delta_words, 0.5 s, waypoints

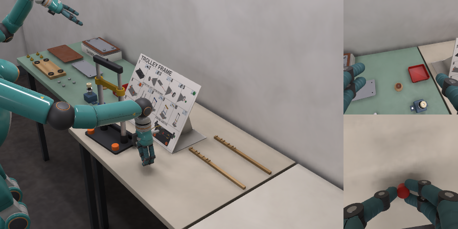R -108 1026 1357, 1 100 -1, 50 -1 -87, 8, tips 0 -12 144, 12 14 146, -12 12 145. L -451 680 2000, 72 63 28, 36 0 -93, 105, tips 0 62 146, 12 -60 146, -12 -60 146. Base. Camera 1823, 0 52 86, 100 1 0

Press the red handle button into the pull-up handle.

R left 109 up 143 away 30 tipnear 7 ccw 33 close 8t500511495i500490497m500492497 L right 0 open 1t500501500i500501500m500501500 B500500500
